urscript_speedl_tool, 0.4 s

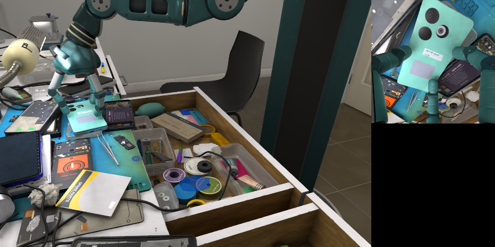R -243 292 616, 0 100 0, 91 0 41, 70, tips 0 -45 153, 36 21 153, -37 21 153. Camera 425, 1 48 88, 100 -1 0

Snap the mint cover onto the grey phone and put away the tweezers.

speedl(in_tool([-0.005, -0.002, 0.003, -0.01, 0.00, 0.00]), a=5)
rq_move(163)
set_thumb([0.000, 0.010, -0.003])
set_index([-0.019, -0.011, -0.006])
set_middle([0.019, -0.011, -0.006])
